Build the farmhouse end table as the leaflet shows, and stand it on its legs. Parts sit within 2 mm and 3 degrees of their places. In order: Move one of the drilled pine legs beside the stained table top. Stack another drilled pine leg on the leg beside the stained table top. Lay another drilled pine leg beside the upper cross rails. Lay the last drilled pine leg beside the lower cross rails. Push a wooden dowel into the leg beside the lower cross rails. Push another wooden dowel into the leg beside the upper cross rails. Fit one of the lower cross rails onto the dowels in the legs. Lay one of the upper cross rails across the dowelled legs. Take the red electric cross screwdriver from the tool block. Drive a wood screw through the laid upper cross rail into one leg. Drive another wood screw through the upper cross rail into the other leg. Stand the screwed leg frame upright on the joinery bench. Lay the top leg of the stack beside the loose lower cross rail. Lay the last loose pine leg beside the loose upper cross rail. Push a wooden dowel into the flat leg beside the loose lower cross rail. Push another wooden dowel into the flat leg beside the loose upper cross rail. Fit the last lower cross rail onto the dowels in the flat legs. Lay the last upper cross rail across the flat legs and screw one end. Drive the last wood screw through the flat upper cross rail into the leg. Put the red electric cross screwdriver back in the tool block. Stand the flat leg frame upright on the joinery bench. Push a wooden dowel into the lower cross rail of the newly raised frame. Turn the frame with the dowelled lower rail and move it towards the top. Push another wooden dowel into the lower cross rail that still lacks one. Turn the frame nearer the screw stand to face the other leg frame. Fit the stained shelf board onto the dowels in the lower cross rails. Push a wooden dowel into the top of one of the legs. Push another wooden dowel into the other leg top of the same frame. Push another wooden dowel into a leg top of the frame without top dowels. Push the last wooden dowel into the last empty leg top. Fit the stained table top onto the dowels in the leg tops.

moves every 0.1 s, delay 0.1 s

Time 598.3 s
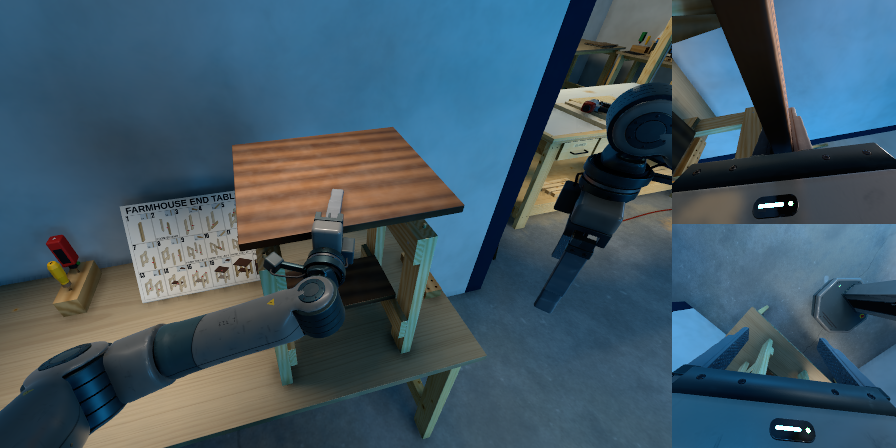C538 R589604341500600500439499420128e655554288 L501596392511494599501400494019e413614300 E484537

R501498502500501500460
R503497510500503500460
R508496523500507500460
R512495537501510500460
R517495553501514500460
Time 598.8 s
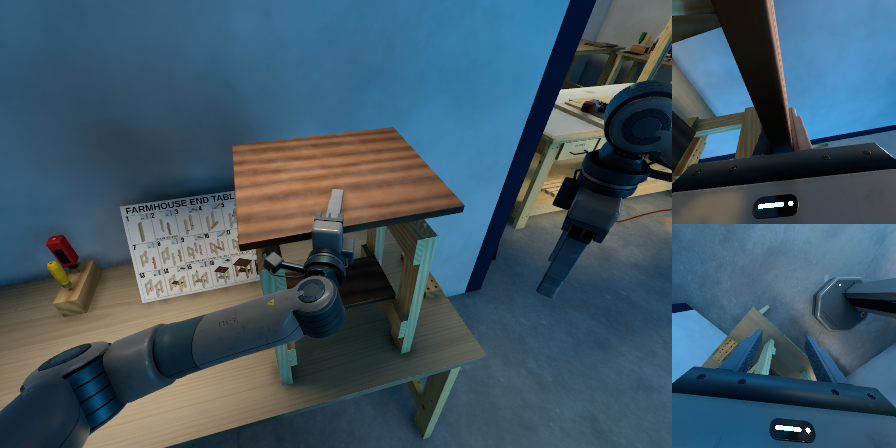C538 R591604346499600499436499423064e653553291 L501596392511494599501400494019e413614300 E484537

R518494565501517499460
R516493574501519499461
R510492579501520499500e469489549
R500492581501521499500e460487557
